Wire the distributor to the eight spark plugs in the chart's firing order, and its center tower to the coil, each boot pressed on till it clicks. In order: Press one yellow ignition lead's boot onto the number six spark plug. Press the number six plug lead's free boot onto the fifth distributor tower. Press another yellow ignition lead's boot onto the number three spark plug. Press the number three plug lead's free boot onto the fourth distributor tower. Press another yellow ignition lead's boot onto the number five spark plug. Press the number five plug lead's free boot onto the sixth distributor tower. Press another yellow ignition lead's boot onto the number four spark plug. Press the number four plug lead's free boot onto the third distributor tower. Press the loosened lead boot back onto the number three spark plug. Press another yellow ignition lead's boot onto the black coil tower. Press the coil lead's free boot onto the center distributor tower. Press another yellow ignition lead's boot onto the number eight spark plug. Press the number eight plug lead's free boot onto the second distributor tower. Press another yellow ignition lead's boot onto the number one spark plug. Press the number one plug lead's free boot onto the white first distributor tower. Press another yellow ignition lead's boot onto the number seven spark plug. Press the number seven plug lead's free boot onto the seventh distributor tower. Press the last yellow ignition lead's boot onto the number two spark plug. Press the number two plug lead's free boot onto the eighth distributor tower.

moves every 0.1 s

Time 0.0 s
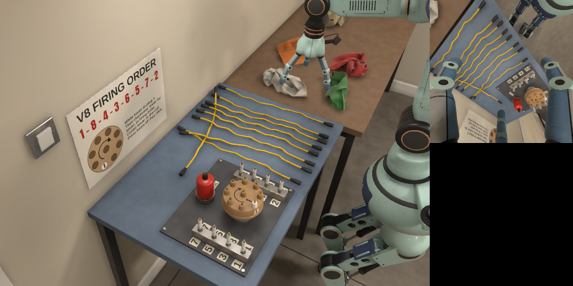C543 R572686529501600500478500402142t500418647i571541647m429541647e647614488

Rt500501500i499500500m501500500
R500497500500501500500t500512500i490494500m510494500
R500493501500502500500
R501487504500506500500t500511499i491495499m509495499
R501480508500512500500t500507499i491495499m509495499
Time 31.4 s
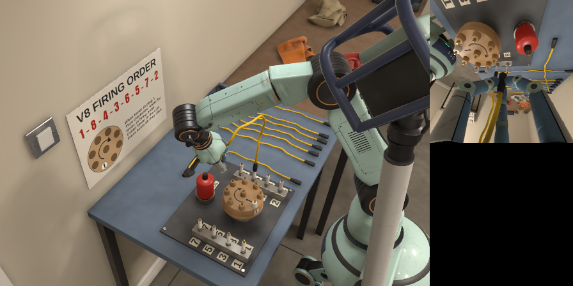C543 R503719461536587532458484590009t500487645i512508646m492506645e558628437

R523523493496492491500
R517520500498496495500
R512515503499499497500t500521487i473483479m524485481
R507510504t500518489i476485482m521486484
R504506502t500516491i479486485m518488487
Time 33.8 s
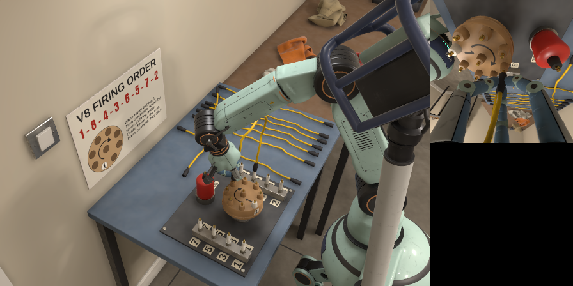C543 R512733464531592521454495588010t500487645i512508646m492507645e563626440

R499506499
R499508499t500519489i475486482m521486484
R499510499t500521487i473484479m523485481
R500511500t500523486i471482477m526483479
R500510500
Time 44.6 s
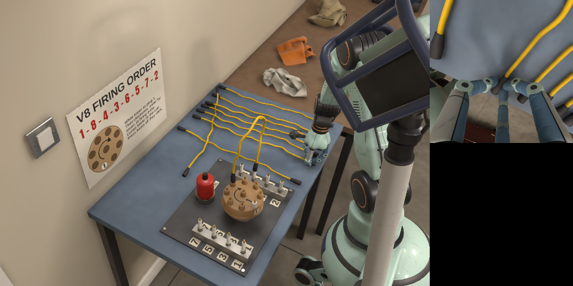C543 R588769512495600493554509584007t500485645i505507641m494508641e588630477

R494478501502499500500
R489472501504497501500
R486471501505496502500
R484474501505495502500
R484479502504495501500
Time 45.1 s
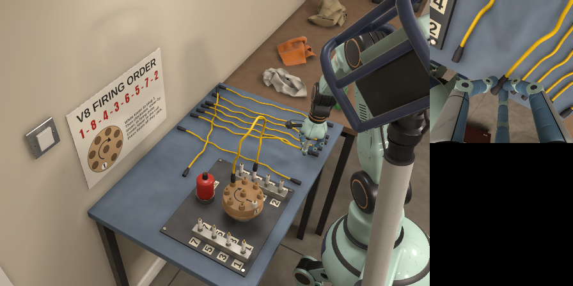C543 R582756513494600500549504587007t500485645i505507641m494508641e588623463

R487486502503496501500
R490492502502497501500
R495496501
hold
hold
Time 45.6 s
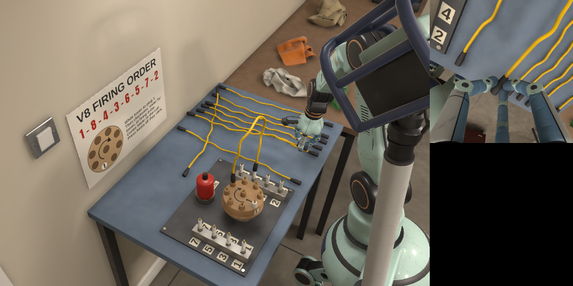C543 R577751514493600503545501589007t500485645i505508641m495507641e588621459

hold
hold
R500498500m515487487
R499491501e500491500
R499482501501500501500e501482501
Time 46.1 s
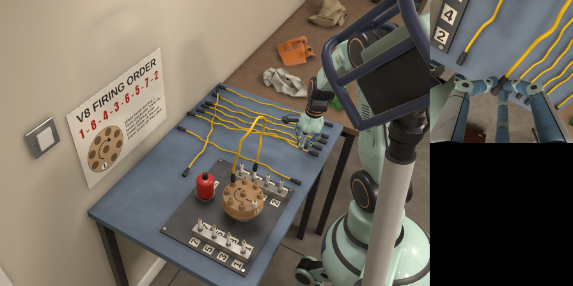C543 R577748514492600503545501589007t500485645i505508641m494507641e588620459

R498477501e501476501
R499477501e501476501
R500479500e501477504
R501486499e500479509
R502495499499500499500e499489508
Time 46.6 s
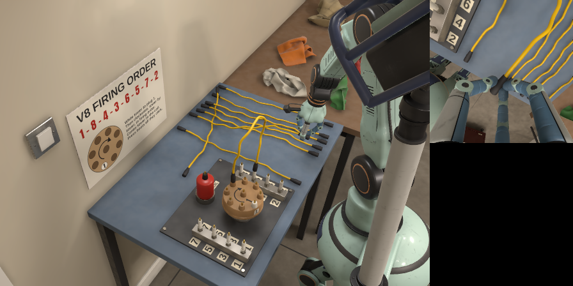C543 R577738514492600503545501589008t500484646i505508641m495508641e589607460

hold
Rt500524486i484485486m514487488
hold
hold
R499500501
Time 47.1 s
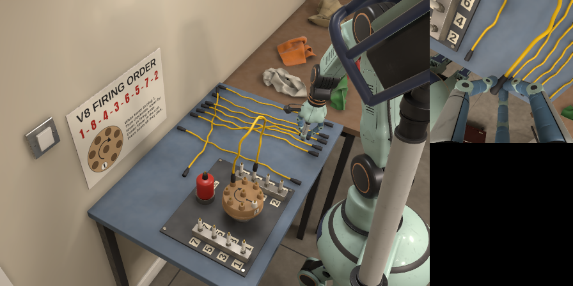C543 R577738514493600502545501589008t500484646i505508642m495508641e589606461

hold
hold
R500500500
hold
R498499500
